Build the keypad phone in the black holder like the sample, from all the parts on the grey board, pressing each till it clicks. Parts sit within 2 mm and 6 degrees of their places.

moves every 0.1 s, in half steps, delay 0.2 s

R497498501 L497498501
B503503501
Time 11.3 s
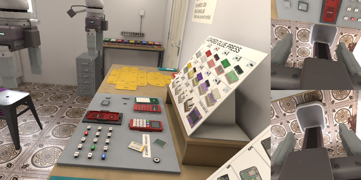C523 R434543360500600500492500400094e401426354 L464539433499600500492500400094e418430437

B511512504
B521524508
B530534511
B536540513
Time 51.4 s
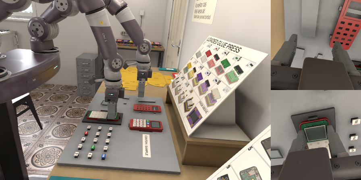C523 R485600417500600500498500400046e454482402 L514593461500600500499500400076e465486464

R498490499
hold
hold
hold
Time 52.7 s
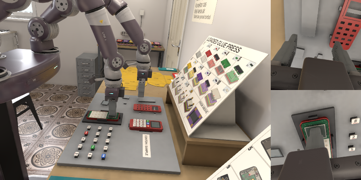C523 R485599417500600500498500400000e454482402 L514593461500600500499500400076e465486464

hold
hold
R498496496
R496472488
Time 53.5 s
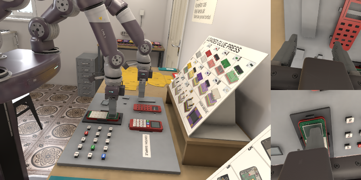C523 R484595411500600500498500400003e452476396 L514593461500600499499499400076e465486464

R476498389 L499500477
R476500389 L499502456
R473502390 L497504433
R473508397 L495508422
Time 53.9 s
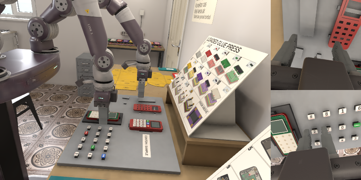C523 R478593385501600501498501400024e451472381 L514593456500600500499500400076e465486461

R482524427497500501500 L497518437
R488538461 L498524464
R495526487 L499518487
hold
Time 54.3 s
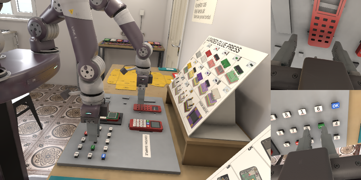C523 R475597370500600501498501400024e453475370 L514596444500600500499500400076e466490454

hold
hold
R497500501
hold
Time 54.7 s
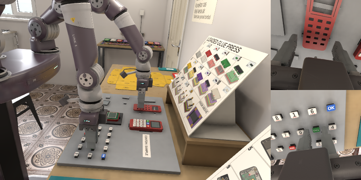C523 R475599369500600500498500400024e453476370 L514598443500600500499500400076e466491453

L497506501
L497516501
L496524499500502500500
L497524501
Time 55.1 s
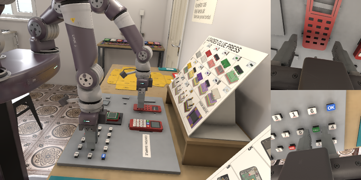C523 R475599369500600500498500400024e454476370 L514600443500600500499500400076e467492453

L498518499
L497510501
L497504501
hold
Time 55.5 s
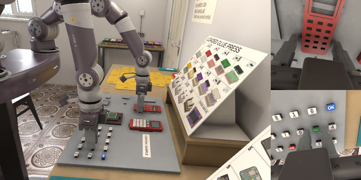C523 R475599369500600500498500400024e453476370 L514604443500600500498500400076e468495453

hold
L499498502500500500480
hold
hold
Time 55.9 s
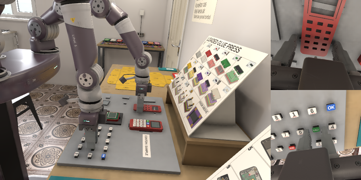C523 R475599369500600500498500400024e454476370 L514604443500600500498500400074e468495453

hold
L498496499
L498480499500500500495
L494460498
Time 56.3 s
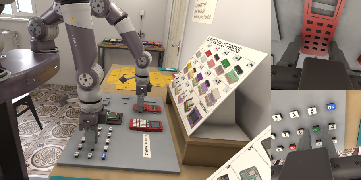C523 R475599369500600500498500400024e454476370 L514603443500600500498500400060e468495453

L475448488
L452448475
L431466463
L419488455
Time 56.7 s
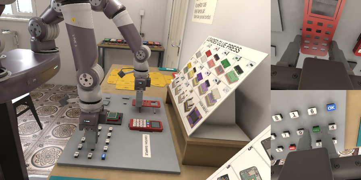C523 R475599369500600500498500400024e453476370 L509594440500600500498500400060e463486451

L413498453
L413498453
L412498452
L412498452
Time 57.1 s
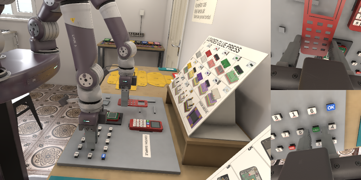C523 R475599369500600500498500400024e454476370 L491593430500600500498500400060e454478445

L415500454499498502500
L424502458
L444508469
L464514482
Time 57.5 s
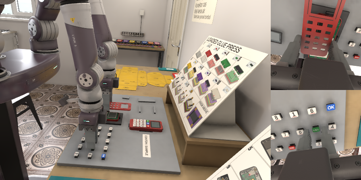C523 R475599369500600500498500400024e454476370 L474593420500600500499500400060e446474438

L481512492
hold
hold
hold
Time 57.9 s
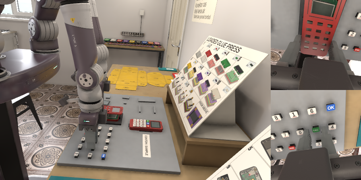C523 R475599369500600500498500400024e454476370 L470595418500600500499500400060e444475435

L492504502
L483510503500502500500
L480510501
L483510500
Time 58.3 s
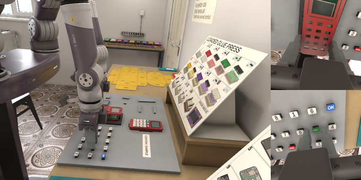C523 R475599369500600500498500400024e454476370 L468597418500600500498500400060e444476435

L489512502
L494516501
L497514501
L499510502498502499510
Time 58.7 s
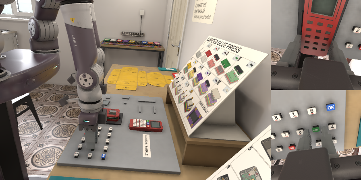C523 R475599369500600500498500400024e454476370 L466599418499600500498500400060e445478433

L499504502498502499508
L499498502
L499488502
L502480501
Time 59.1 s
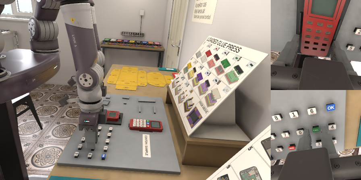C523 R475599369500600500498500400024e454476370 L466601418500600500497500400068e445479433

L519486501
L536494500500500500460
L540500501500500500460
L532504503500500500462
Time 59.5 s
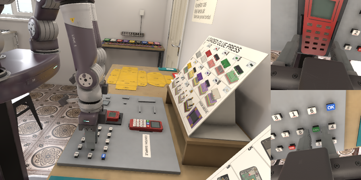C523 R475599369500600500498500400024e454476370 L471598418500600500497500400028e446478434

L517502500
hold
L499496502
hold
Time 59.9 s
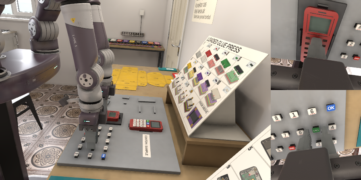C523 R475599369500600500498500400024e454476370 L475599417499600500497500400000e448479435

hold
hold
L497508501
L497516501
L497518501
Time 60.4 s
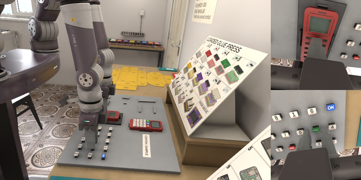C523 R475599369500600500498500400024e454476370 L475600418500600500497500400000e449480435

L497522501
L497524501
hold
hold
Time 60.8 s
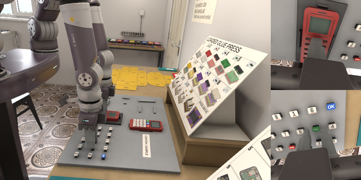C523 R474599369500600500498500400024e454476370 L475600418500600500497500400000e449481434

L498500503
L496480509500500500500
L495466540500502500500
L492462572501504498540
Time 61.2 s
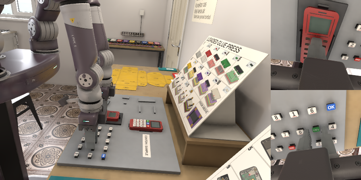C523 R475600369500600500498500400024e454476370 L475598419500600500497500400000e448479435

L489478594501506498540
L489492601500508500540
L490500600500508500521
L490506593502508501500
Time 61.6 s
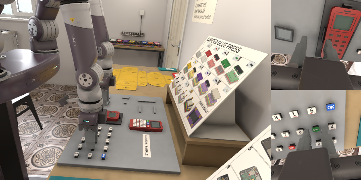C523 R474599369500600500498500400024e454476370 L473594438500600499492499400058e448473447

L494518566
L495526535501502498500
L497518515
hold
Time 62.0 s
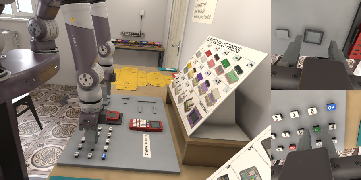C523 R475599369500600500498500400024e454476370 L471598450500600499489499401058e451474455

hold
L497500501
L497502501
L498510499502502501500
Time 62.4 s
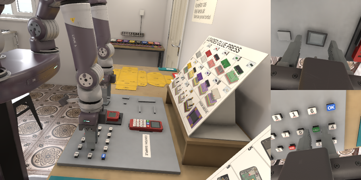C523 R475599369500600500498500400024e454476370 L471599450500600500489500401058e451475455

L497520498
L496524499
L497520501
L497514501
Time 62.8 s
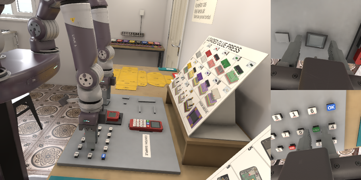C523 R475599369500600500498500400024e454476370 L471603450499600500488500401058e453478454

L498506499
hold
L497500501
L499500502500500500485
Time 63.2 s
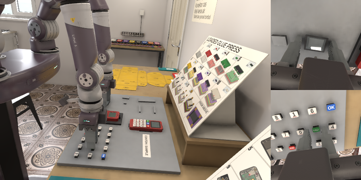C523 R475599369500600500498500400024e454476370 L471604450500600500488500401058e454480454

hold
hold
L497498501
L497494501501500498497
L498474499
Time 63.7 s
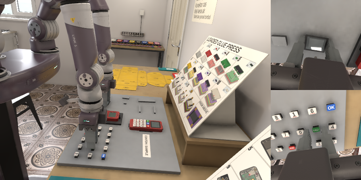C523 R475599369500600500498500400024e454476370 L471605450499600500488500401045e454480454

L500454493
L511452466497496501500
L521460437499492502500
L534476414500492500500
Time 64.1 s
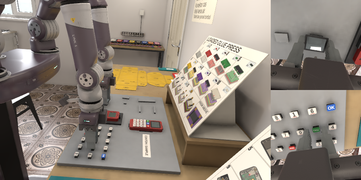C523 R475599369500600500498500400024e454476370 L472597447500600500489500401045e450474453

L536490404500492500500
L535500403497492501500
L533502409497492501500
L524510432
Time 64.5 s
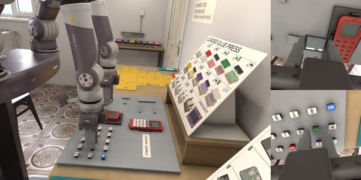C523 R475599369500600500498500400024e454476370 L479594430500600501494501400045e450476442

L515518460498496499500
L507516483
hold
hold
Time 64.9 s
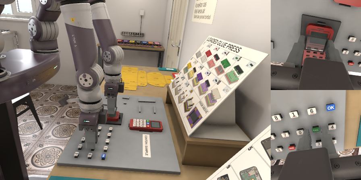C523 R475599369500600500498500400024e454476370 L484597417500600501498501400045e452481436

hold
hold
L497504501
L494510501500502500500
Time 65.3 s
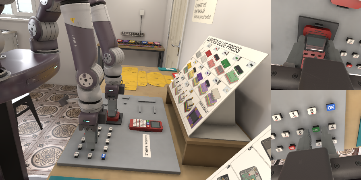C523 R475599369500600500498500400024e454476370 L484597417500600500498500400045e452481436

L494510501
L497508501
L499506502
L499504502500500500505
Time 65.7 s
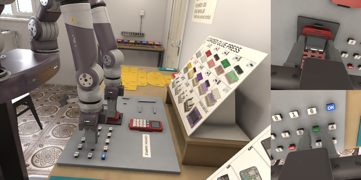C523 R475599369500600500498500400024e454476370 L484599417500600500497500400045e452483436

hold
hold
hold
hold
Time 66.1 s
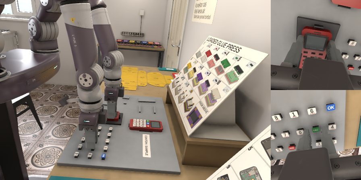C523 R475599369500600500498500400024e454476370 L484600417500600500497500400050e453483435

L499492502
L499488502
L499490502
hold
hold
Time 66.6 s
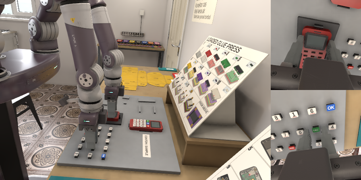C523 R475599369500600500498500400024e454476370 L484599417500600500497500400050e452482436

hold
L499498502498500499460
L497498501498500499460
L497498501500500500468
hold
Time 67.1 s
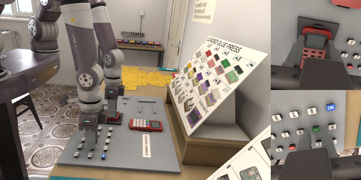C523 R475599369500600500498500400024e454476370 L484599417500600500497500400010e452482436

hold
hold
L498504503
L498510503
L499516502
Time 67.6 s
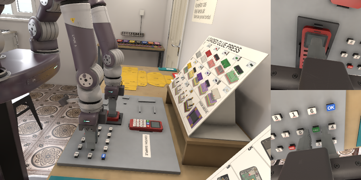C523 R475599369500600500498500400024e454476370 L484599417500600500497500400000e452482436

L500518500
L499520502
L499520502
hold
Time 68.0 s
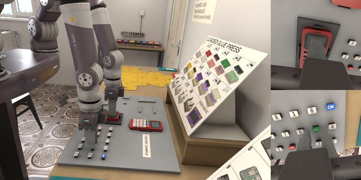C523 R474599369500600500498500400024e454476370 L484600417500600500497500400000e453484436

hold
L498498503
L499476512
L499458540
L495452572500500500540
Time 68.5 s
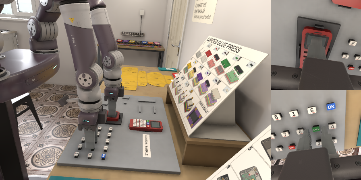C523 R475600369500600500498500400024e454476370 L484600418500600500497500400000e452482437

L493464592500500500540
L494474602500498500540
L497478604501498498540
L497480604503500499540
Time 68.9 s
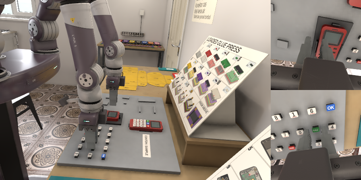C523 R474599369500600500498500400024e454476370 L483591433500600499497499400046e450473448

L496480606503500499518
L494478605
L495478603
L496482599
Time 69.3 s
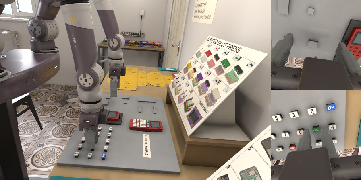C523 R475599369500600500498500400024e454476370 L482587458500600499498499400094e448468462

L496494577
L496506553
L498508528
hold
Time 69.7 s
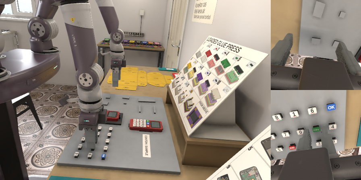C523 R475599369500600500498500400024e454476370 L482585473500600499498499400094e447467472

hold
hold
R501508498
R501516498
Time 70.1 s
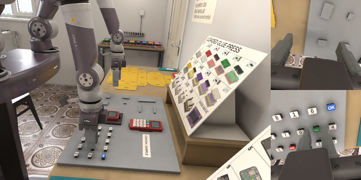C523 R475599369500600500498500400024e454476370 L482586475500600500498500400094e448468472

R501516498
R498508499
R498502499
hold
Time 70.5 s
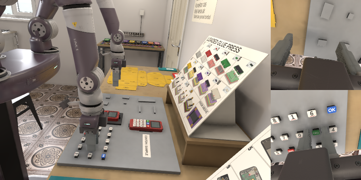C523 R475602369500600500498500400024e455479370 L482586475500600500498500400094e448468472

R497498501500500500489
hold
hold
hold
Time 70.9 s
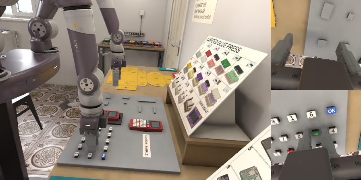C523 R475602369500600500498500400015e455479370 L482586475500600500498500400094e448468472

R500496500
R499478502500500500497
R500460507
R499454533
R502460562
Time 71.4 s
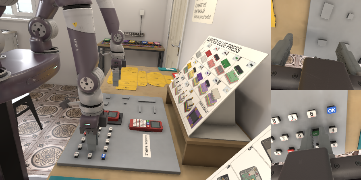C523 R475599369500600500498500400015e453475370 L482586475500600500498500400094e448468472

R503476584
R502492596
R502500600
R502500600
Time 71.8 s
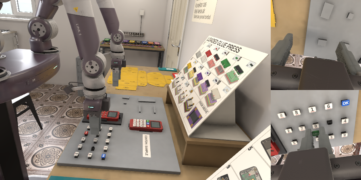C523 R476593383500600499498499400015e450472382 L482586475500600500498500400094e448468472

R503500599
R503500599
R504502597
R504504587 L498498499
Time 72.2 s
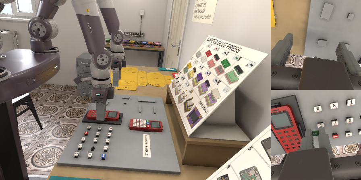C523 R477593404500600499498499400015e449474396 L482586475500600500498500400094e448468472

R502510564
R499518538
R499514516
hold
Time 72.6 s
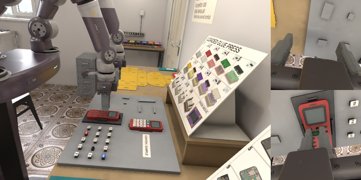C523 R477595420500600499498499400015e449477404 L482586475500600500498500400094e448468472

hold
hold
hold
hold
